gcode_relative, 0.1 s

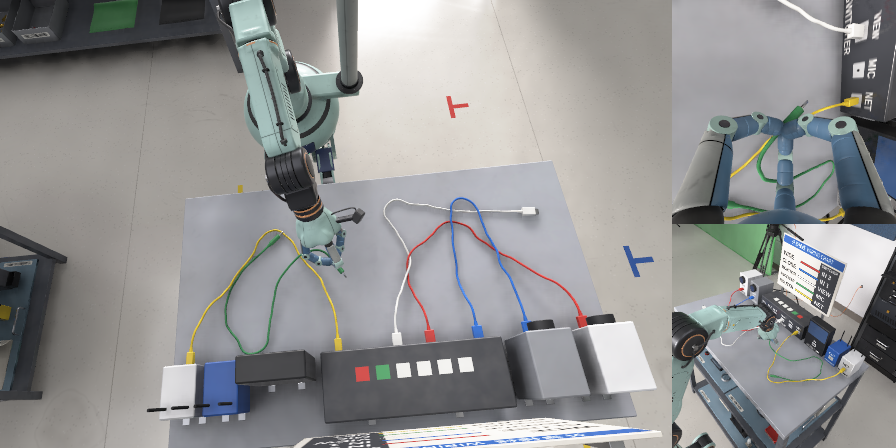R 568 124 79, 44 23 -87, 78 -57 25, 1, tips 0 -9 133, 5 3 129, -8 7 134. Base. Camera 846 165 948, -39 -3 -92, 8 99 -7

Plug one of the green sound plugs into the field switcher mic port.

G91 G1 X19.4 Y10.8 Z-2.7 A0.1 B-0.8 C-4.7 S0.0
